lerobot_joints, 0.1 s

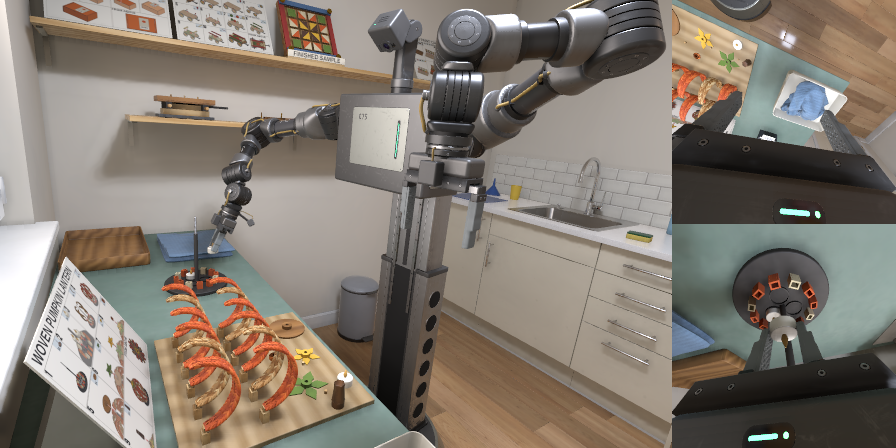R joints 60 76 -103 114 -29 -37 122, 414 -484 140, 41 -8 -91, 22 97 1, 34. L joints 138 57 -134 118 -78 21 143, 430 430 441, 0 0 -100, 0 100 0, 110. Torso joints 878. Base. Camera 952 774 598, -64 -72 -25, -76 65 7
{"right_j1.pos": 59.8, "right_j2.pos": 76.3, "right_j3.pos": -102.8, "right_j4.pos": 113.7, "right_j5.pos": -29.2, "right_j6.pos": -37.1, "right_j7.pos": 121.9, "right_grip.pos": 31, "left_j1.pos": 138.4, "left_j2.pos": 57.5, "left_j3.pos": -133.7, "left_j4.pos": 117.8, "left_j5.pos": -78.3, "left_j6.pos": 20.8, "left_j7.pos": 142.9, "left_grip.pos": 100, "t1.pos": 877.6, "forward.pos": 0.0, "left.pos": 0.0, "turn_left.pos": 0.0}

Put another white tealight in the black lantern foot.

{"right_j1.pos": 56.1, "right_j2.pos": 73.9, "right_j3.pos": -103.6, "right_j4.pos": 109.0, "right_j5.pos": -23.3, "right_j6.pos": -36.0, "right_j7.pos": 118.2, "right_grip.pos": 22, "left_j1.pos": 138.4, "left_j2.pos": 57.5, "left_j3.pos": -133.7, "left_j4.pos": 117.8, "left_j5.pos": -78.3, "left_j6.pos": 20.8, "left_j7.pos": 142.8, "left_grip.pos": 100, "t1.pos": 877.6, "forward.pos": 0.0, "left.pos": 0.0, "turn_left.pos": 0.0}
